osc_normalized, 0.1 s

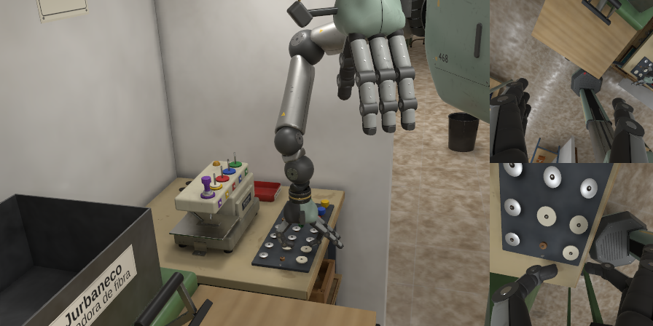R 382 -289 52, 0 0 -100, -99 16 0, 37, tips 0 -29 129, 23 103 129, 0 26 131, -23 103 129. L 442 301 624, 0 0 -100, 0 -100 0, 126, tips 0 76 145, 23 -74 147, 0 -74 147, -23 -74 147. Base. Camera 678 895 803, -12 -92 -37, -99 16 -7

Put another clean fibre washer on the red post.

[0.000, 0.001, -0.011, 0.000, 0.000, 0.000, 0.40, 0.000, 0.000, 0.000, 0.000, 0.000, 0.000, 0.000, 0.000, 0.000, 0.000, 0.000, 0.000, 0.000, 0.000, 0.000, 0.000, 0.000, 0.000, -1.00, 0.000, 0.000, 0.000, 0.000, 0.000, 0.000, 0.000, 0.000, 0.000, 0.000, 0.000, 0.000, 0.000, 0.000, 0.000]
